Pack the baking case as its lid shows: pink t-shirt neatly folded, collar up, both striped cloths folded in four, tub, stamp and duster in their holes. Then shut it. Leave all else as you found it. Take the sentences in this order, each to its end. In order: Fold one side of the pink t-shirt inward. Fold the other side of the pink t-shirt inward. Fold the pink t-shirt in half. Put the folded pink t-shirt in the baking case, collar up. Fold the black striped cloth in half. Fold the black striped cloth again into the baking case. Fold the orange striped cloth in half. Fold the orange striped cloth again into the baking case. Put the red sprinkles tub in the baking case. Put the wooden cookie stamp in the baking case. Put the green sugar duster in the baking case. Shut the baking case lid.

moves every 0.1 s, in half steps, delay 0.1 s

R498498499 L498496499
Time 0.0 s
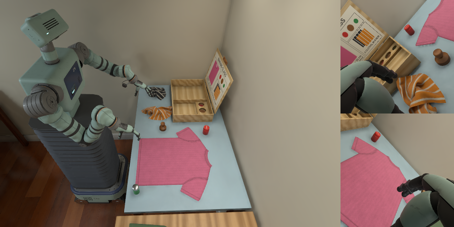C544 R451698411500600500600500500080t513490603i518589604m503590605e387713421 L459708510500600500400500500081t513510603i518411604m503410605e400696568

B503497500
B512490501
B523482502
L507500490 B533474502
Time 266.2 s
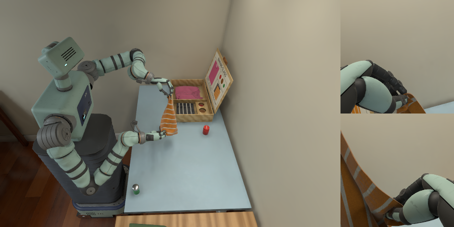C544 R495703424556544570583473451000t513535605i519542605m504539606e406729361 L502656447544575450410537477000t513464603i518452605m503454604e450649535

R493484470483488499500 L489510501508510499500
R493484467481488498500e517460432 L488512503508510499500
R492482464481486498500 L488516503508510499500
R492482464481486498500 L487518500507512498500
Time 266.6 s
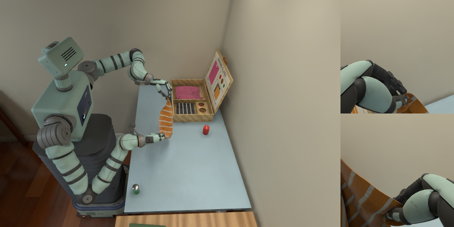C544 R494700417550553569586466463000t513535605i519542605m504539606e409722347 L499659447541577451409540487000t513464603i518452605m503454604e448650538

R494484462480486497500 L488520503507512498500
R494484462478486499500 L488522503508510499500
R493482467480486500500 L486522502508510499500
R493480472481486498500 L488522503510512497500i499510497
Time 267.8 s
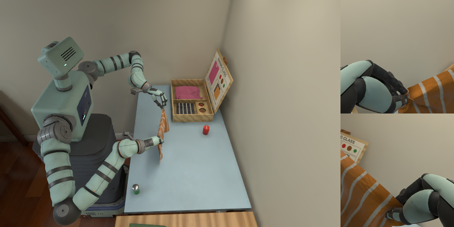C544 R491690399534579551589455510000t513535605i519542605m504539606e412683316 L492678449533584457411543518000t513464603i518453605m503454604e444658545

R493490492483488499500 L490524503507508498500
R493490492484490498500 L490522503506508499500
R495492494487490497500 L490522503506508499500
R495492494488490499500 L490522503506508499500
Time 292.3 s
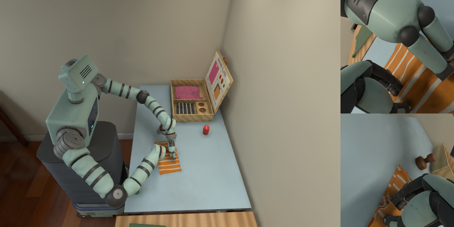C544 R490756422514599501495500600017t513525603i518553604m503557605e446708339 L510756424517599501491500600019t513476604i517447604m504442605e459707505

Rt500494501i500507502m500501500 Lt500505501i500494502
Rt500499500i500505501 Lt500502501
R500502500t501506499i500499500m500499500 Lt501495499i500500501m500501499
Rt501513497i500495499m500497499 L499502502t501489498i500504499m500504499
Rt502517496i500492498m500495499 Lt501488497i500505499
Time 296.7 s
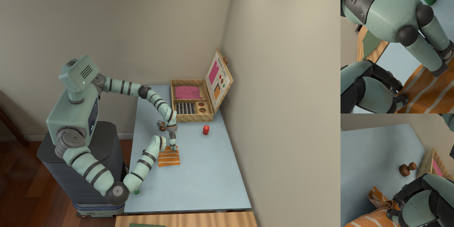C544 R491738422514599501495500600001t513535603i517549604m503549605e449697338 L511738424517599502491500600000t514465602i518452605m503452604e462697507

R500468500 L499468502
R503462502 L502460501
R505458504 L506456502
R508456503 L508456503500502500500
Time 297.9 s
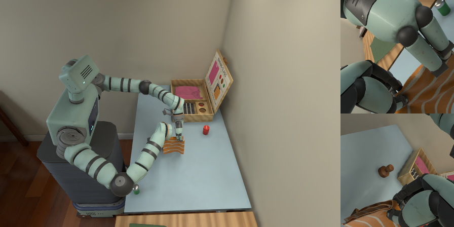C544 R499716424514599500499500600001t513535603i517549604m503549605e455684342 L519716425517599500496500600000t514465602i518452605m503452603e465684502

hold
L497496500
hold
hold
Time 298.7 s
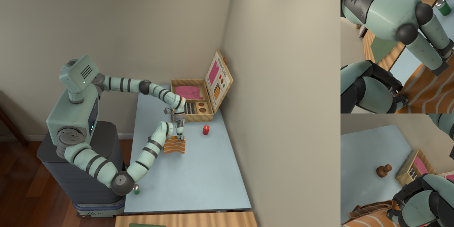C544 R500714424514599500499500600001t513535603i517549604m503549605e456684342 L520715425517599500497500600000t514465602i518452605m503452603e465684501

B504509500
B510520500
B516532500
B521541500
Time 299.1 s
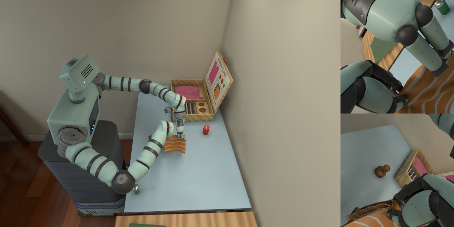C544 R501714427514599501499499600001t513535603i517549604m503549605e458684347 L521714428517598501497500600000t514465602i518452605m503452603e467684506

B524548500
B526553500
B527554499
B526552499
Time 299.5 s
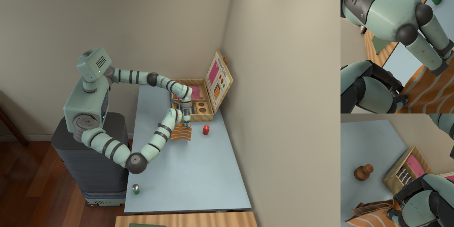C544 R512715450514599500499500600001t513535603i517549604m503549605e468684368 L532715451517599500497500600000t514465602i518452605m503452603e477684527

R497496498500502500500 B524548500
B520541501
B516533500
B511522500
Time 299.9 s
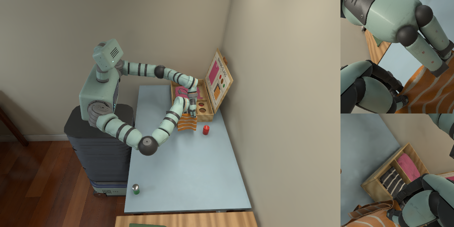C544 R522715472513599499500501600001t513535603i517549604m503549605e478683389 L542715473517599500497501600000t514465602i518452605m503452603e487684548

B505510500
hold
hold
hold
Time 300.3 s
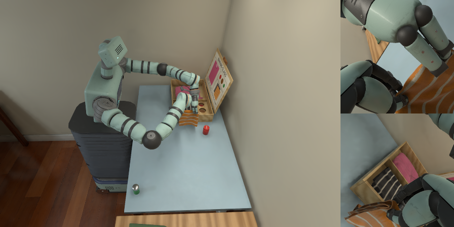C544 R525714478514599500500500600001t513535603i517549604m503549605e480683395 L544715478517599500497500600000t514465602i518452605m503452603e490684554

hold
hold
R499498504
hold
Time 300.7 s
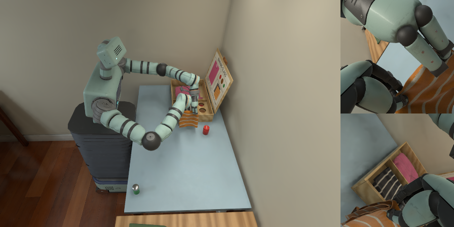C544 R525714477514599500500500600001t513535603i517549604m503549605e480683395 L544715478517599500497500600000t514465602i518452605m503452603e490684554

hold
hold
hold
hold
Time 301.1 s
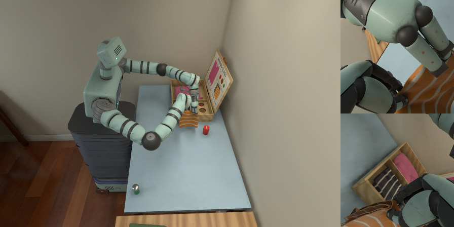C544 R525714477514599500500500600001t513535603i517549604m503549605e480683395 L544715478517599500497500600000t514465602i518452605m503452603e490684554

hold
hold
hold
hold
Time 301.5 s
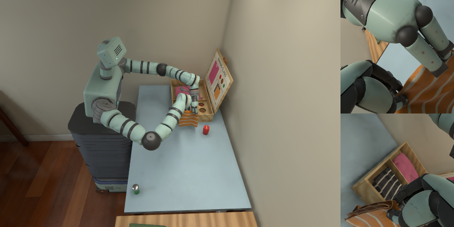C544 R525714477514599500500500600001t513535603i517549604m503549605e480683395 L544715478517599500497500600000t514465602i518452605m503452603e490684554

hold
hold
hold
hold
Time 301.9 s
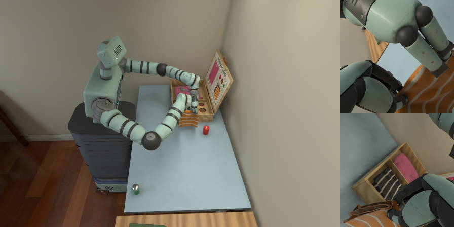C544 R525714477514599500500500600001t513535603i517549604m503549605e480683395 L544715478517599500497500600000t514465602i518452605m503452603e490684554

hold
hold
hold
hold
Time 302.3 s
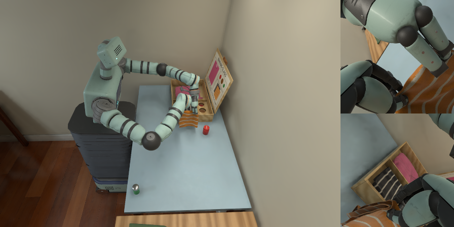C544 R525714477514599500500500600001t513535603i517549604m503549605e480683395 L544715478517599500497500600000t514465602i518452605m503452603e490684554

hold
R497500510 L496500512
R496502522 L496502522
R497502528 L497502528
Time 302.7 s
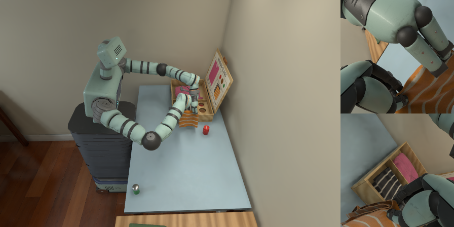C544 R525715477514599500500500600001t513535603i517549604m503549605e481684396 L544715478517599500497500600000t514465602i518452605m503452603e490684555

R497504530 L495504529
R497504530 L497504530
R496506532 L497504530
R496508532 L496506532
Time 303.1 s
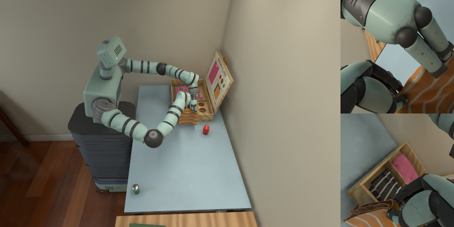C544 R525716484514599500500500600001t513535603i517549604m503549605e483684400 L544716485517598500497500600000t514465602i518452605m503452603e489686560

R497508533 L496508535
R496506535 L496508535
R498508536 L496508538
R496510538 L496508538
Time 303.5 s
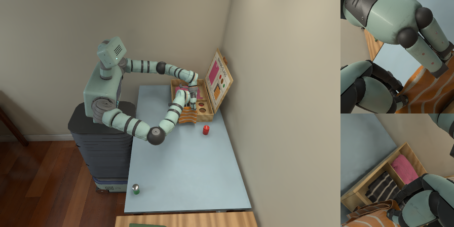C544 R524719491514599500500500600001t513535603i517549604m503549605e486686405 L544719492517598500497500600000t514465602i518452605m503452603e488688567

R496510538 L498510539
R499510537 L498510539
R499510537 L498512539
R496512538 L499512537
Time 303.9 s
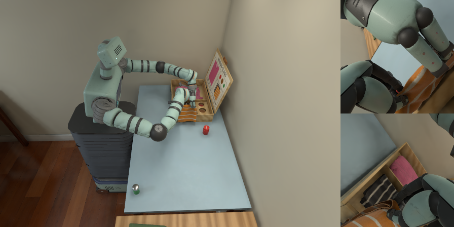C544 R524722499514599500500500600001t513535603i517549604m503549605e488687412 L543722500517598500497500600000t514465602i518452605m503452603e486691573

R496512538 L498514536
R498514539 L498514539
R499514537 L496514538
R496516538 L496514538
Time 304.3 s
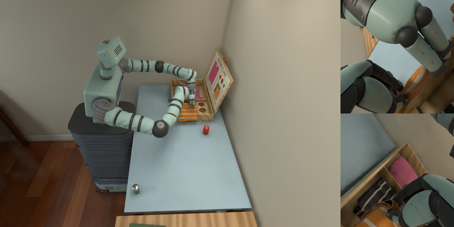C544 R524725508513599500500500600001t513535603i517549604m503549605e490689420 L544725509517599500497500600000t514465602i518452605m503452603e484693579

R498516536 L498518536
R499518534 L499518534
R497518533 L499518534
R496520532 L498518532
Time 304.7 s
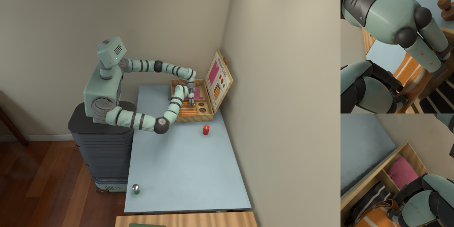C544 R524730516513599499500501600001t513535603i517549604m503549605e491692427 L543730517517599500497500600000t514465602i518452605m503452603e481696584

R498522529 L497522530
R498522526 L497522528
R498522526 L498522526
R497522523 L499522522
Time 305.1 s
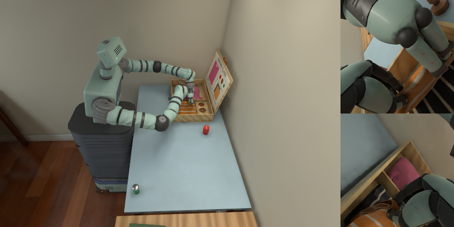C544 R524735523513599499500501600001t513535603i517549604m503549605e490695434 L543735524517599500497500600000t514465602i518452605m503452603e478699588

R498522519 L498524519
R498524519 L498524519
R497524518 L497524518
R497522513 L498520516
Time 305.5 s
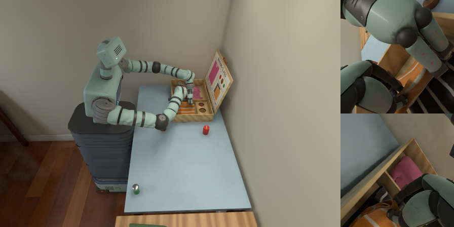C544 R524741529513599500500500600001t513535603i517549604m503549605e489698439 L543741529517599500497500600000t514465602i518452605m503452603e476702590

R497518513 L497520513
R497516513 L499518512
R497516510 L497514510
R498508506 L496506505
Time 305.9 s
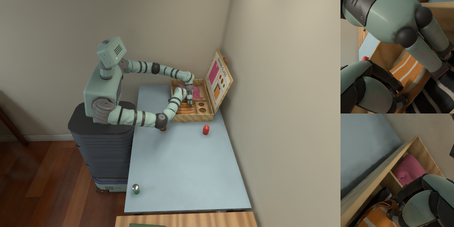C544 R524746532513599500500500600001t513535603i517549604m503549605e488700443 L544746533517599500497500600000t514465602i518452605m503452603e474704591

L497500500
L498496499
hold
hold
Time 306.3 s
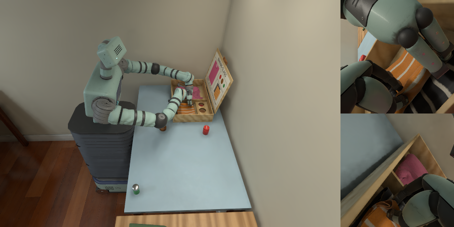C544 R524748533514599500500500600001t513535603i517549604m503549605e488701445 L543748534517599500497500600000t514465602i518452605m503452603e474705591

R497496498
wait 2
L498496496
R498496496
L498496496
hold
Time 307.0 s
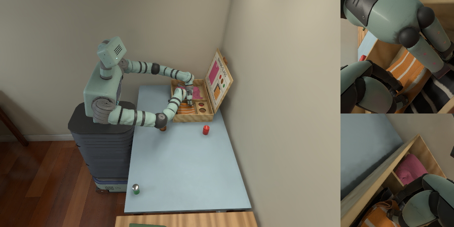C544 R524748533514599500500500600001t513535603i517549604m503549605e488701444 L544748534517599500497500600000t514465602i518452605m503452603e474705591

hold
hold
R497496500 L497498500
R497498500 L496498502
R497498500503500500500 L496498502503498500500
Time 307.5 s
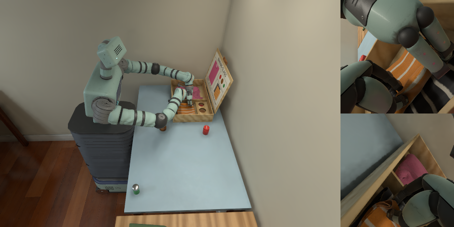C544 R524748533514599500500500600001t513535603i517549604m503549605e488701444 L543748534517599500497500600000t514465602i518452605m503452603e474705591

Rt502509497i500493498 Lt500491497m500502500
R497496500506500499500t501507498i500494499 L498496499506500499500t500492498i500507498m500501500
R497496500508500499500t501506498i500495499m501498499 L497494500507500500500t500493498i500506498
R497496498508500499500t501503499i500497499m500499499 L497494500507500500500t500497499i500504499m501500500
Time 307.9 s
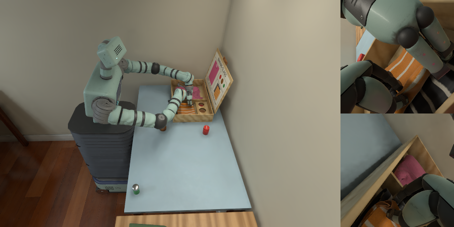C544 R524748534514599503500497600001t513535603i518549605m503549605e488702444 L543748534517598503496497600001t514465603i518451605m503452604e474705591

R497496498507500500500t500497501i500501500m500501500 L497496500508500499500t499504501i500500499m500498501
R498494499507500500500t500489501i500506500m500506500 L498496499508500499500t499511501i500494500m500494501
R497494500510500500500t500488502i500506501m500506501 L498494499510500500500t499512502m500494501
R497492500513500500500t500490501 L497492500513500500500i500494501
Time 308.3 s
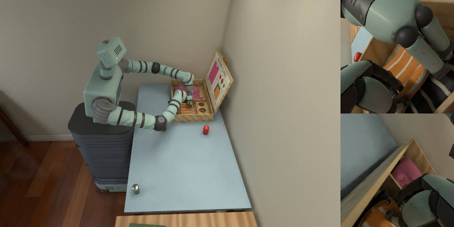C544 R524747534514599509500491600009t513530604i518552605m503552605e487704442 L543748535517598510496491600009t513470604i518449605m503448605e475703591

R498490499516500499500t500496500 L497488500516500499500t499504500
R497490500518500499500t500499500 L497486500517500501500i500499500
R496488502518500499500t500501500i500499500m500499500 L497488500517500501500t500499500i500501500
R498490503516500499500 L498490503516500499500i500501500m500501500
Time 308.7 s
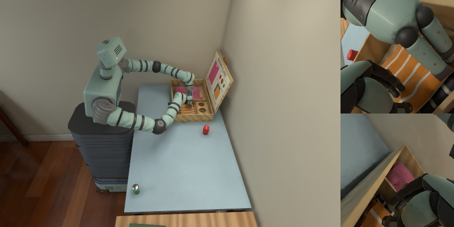C544 R524746535514597521500479598019t513524604i518555606m503555605e486708439 L543746536517596521496479598019t512476604i518445605m504445605e477700590

R498492503514500501500i500498500 L498492503516500499500t500499500i500502500
R498496503512500501500t500501500i500499500m500499500 L498494503513500500500t500496499i500502499m500502499
R499498504508500499500i500498500 L498496506508500499500t500498500i500501500m500502500
R498498506508500499500t500502500i500499500m500499500 L498498506507500500500t500496499i500502499
